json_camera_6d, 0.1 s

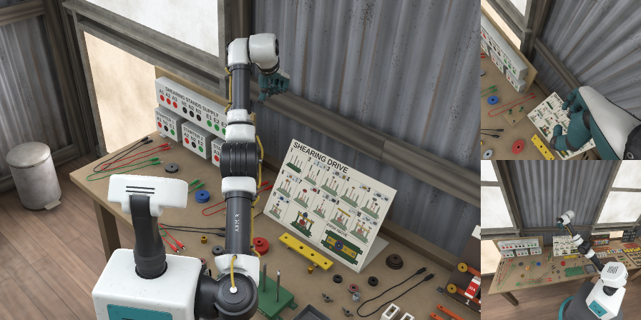R 78 -178 1504, -9 85 52, 44 -44 78, 20, tips 17 22 107, 17 70 108, 6 43 74, -10 40 66, -21 39 60. Base. Camera 1271, 0 -81 -59
{"arm": {"position": [0.078, -0.178, 1.504], "rotation": [-0.894, -0.296, 0.335, 0.439, -0.437, 0.785], "gripper": 0.020, "thumb": [0.017, 0.022, 0.107], "index": [0.017, 0.070, 0.108], "middle": [0.006, 0.043, 0.074], "ring": [-0.010, 0.040, 0.066], "little": [-0.021, 0.039, 0.060]}, "base": [0.000, 0.000, 0.000]}

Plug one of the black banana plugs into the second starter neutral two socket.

{"arm": {"position": [0.109, -0.167, 1.512], "rotation": [-0.864, -0.344, 0.367, 0.489, -0.403, 0.774], "gripper": 0.019, "thumb": [0.017, 0.023, 0.106], "index": [0.018, 0.066, 0.107], "middle": [0.006, 0.043, 0.072], "ring": [-0.010, 0.040, 0.064], "little": [-0.021, 0.039, 0.059]}, "base": [0.000, 0.000, 0.000]}
